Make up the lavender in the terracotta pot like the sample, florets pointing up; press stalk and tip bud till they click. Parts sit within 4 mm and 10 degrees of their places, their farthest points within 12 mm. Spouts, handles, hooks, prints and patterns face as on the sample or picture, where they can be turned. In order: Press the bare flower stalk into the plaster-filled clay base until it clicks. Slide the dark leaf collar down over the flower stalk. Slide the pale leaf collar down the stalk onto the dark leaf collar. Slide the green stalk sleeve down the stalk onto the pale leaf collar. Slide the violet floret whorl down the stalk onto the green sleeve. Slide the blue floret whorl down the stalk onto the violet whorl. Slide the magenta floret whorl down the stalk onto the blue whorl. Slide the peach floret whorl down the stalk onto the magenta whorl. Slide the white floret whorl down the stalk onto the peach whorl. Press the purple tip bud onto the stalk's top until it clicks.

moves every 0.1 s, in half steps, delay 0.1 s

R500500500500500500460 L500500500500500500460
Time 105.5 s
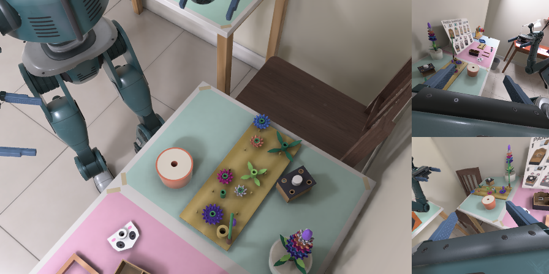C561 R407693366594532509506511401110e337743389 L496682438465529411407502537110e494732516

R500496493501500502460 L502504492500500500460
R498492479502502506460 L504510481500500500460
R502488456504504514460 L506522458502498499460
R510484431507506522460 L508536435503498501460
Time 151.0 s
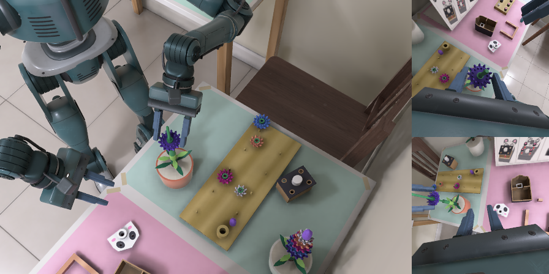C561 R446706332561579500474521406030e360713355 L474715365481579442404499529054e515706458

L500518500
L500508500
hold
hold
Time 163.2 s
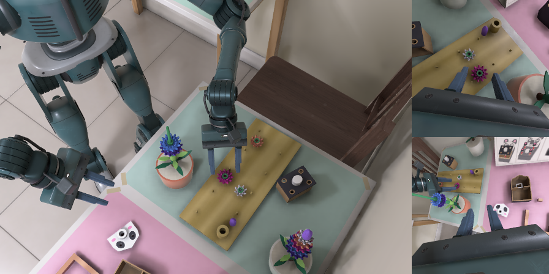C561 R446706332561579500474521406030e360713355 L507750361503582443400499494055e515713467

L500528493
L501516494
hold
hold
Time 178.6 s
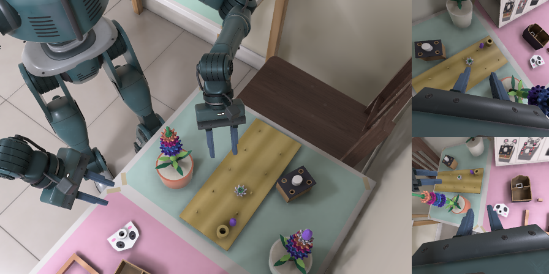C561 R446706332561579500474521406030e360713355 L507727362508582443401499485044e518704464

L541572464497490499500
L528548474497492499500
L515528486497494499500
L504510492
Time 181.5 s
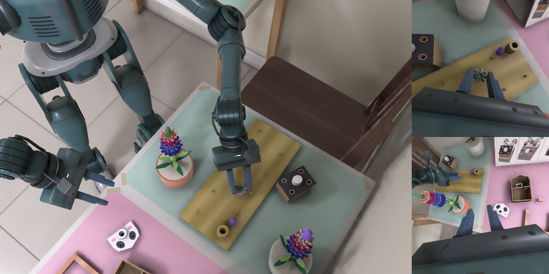C561 R446706332561579500474521406030e360713355 L517751350513581442403498476030e511712457

L482424509500508500500
L470416517501512502500
L460410524503516501500
L456408524503518501500
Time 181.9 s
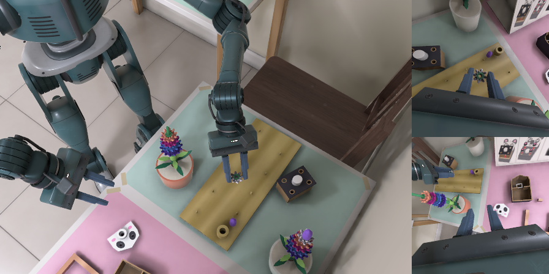C561 R446706332561579500474521406030e360713355 L513735352509581442402498482030e514707458

L454406525502520499500
L453408526500520500500
L449408528501520502500
L445412526501520502500
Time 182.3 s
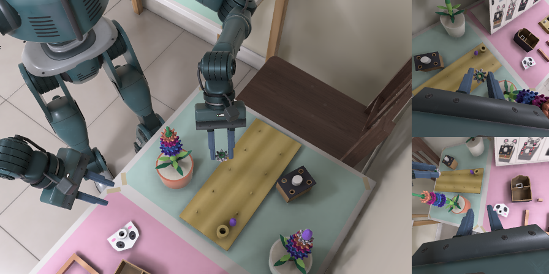C561 R446706332561579500474521406030e360713355 L503715358501581441400499496030e518700458

L440414522500520500500
L432420521500522500500
L426430518500522500500
L423444514498522501500
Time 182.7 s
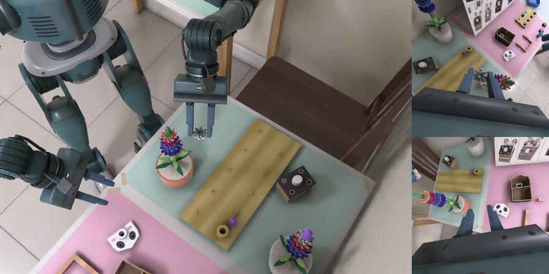C561 R446706332561579500474521406030e360713355 L490698363493581442401499512030e519693456

L429462508498520501500
L439476506498516501500
L458490501500510500500
L474496500
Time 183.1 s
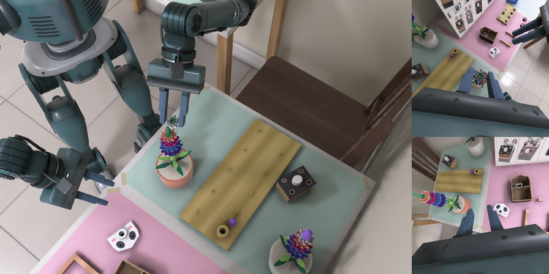C561 R446706332561579500474521406030e360713355 L476690365485581443403500525030e517689450

L487500499501502502500
hold
hold
L500500500
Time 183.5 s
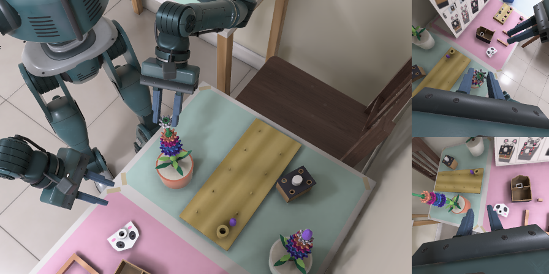C561 R446706332561579500474521406030e360713355 L474690365484581443403499526030e516689449

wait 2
L500504500
L500510500
L500514500
L500518500
L500526500
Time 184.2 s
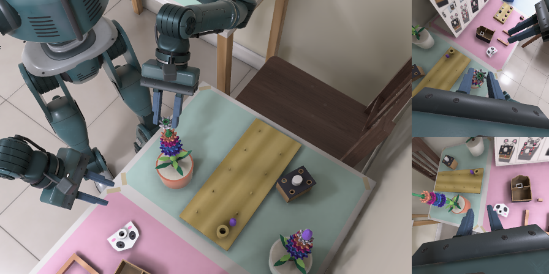C561 R446706332561579500474521406030e360713355 L474692365484581443403499526030e516690450

L500534500
L502532499
L500524500
L500514500
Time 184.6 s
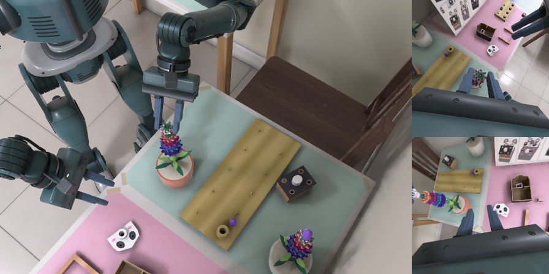C561 R446706332561579500474521406030e360713355 L474698365484581443403499526030e517693451

L500506500
hold
hold
hold
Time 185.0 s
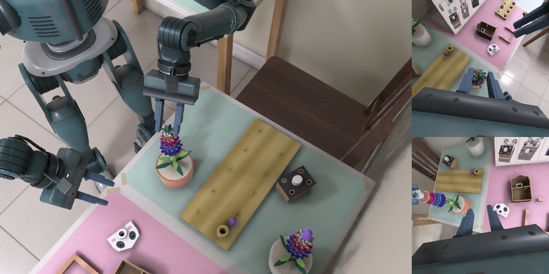C561 R446706332561579500474521406030e360713355 L474700365484581443403499526030e517694452

L500500500500500500511
hold
hold
hold
L502496506
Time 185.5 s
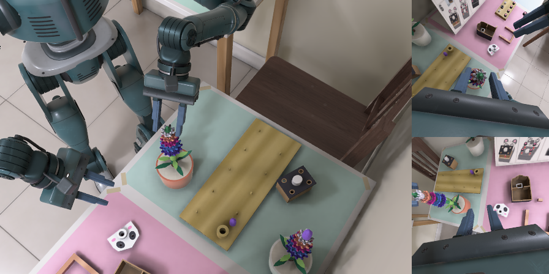C561 R446706332561579500474521406030e360713355 L474700365484581443403499526041e517694452

L505488518
L517482537e512502526
L531478554
L552496547500498500500
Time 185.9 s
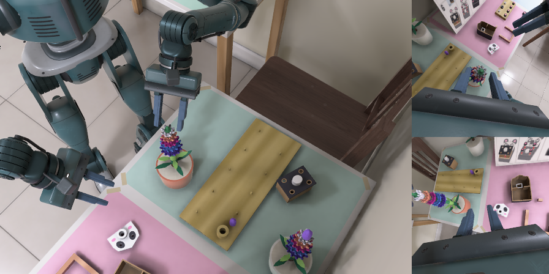C561 R446706332562579500474521406030e360713355 L476698369484581443403499526041e518694454

L575528516500496500500
L586558482500494500488
L586572460498494501500
L575576451497494499500
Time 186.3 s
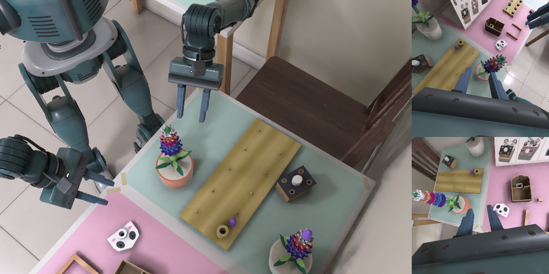C561 R446706332562579500474521406030e360713355 L489702373485580442403499523036e521697465

L564578441497494499500
L550578431497494499500
L541578423499492498500
L532580417499492498500
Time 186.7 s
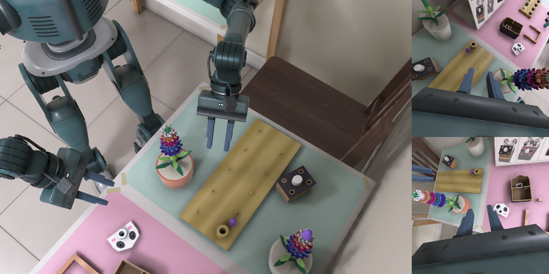C561 R446706332561579500474521406030e360713355 L504720359487579440402498518029e517703461

L525578414497494499500
L521574415497494499500
L520570418497494499500
L514558431497494499500
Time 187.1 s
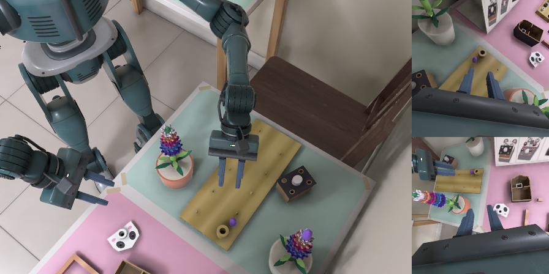C561 R446706332561579500474521406030e360713355 L510734343490579439401498514029e512706451

L509540451
L503518472
L501506487
hold
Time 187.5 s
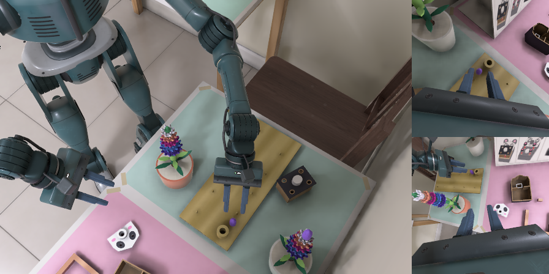C561 R446706332561579500474521406030e360713355 L512743333492578438401499512029e505706441

hold
hold
hold
L499512496
L499526491
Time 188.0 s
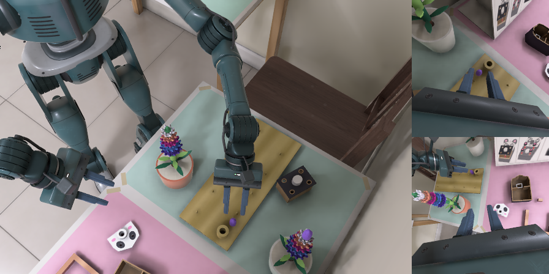C561 R446706332561579500474521406030e360713355 L512744332492578438401499512029e504706440

L497540488
L496546486
L497540488500498500500
L499528491
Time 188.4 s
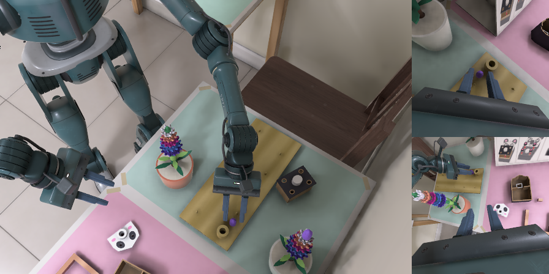C561 R446706332561579500474521406030e360713355 L511752330492578438401498512029e501707438

L501514497
hold
L500500500
hold
L500500500500500500471
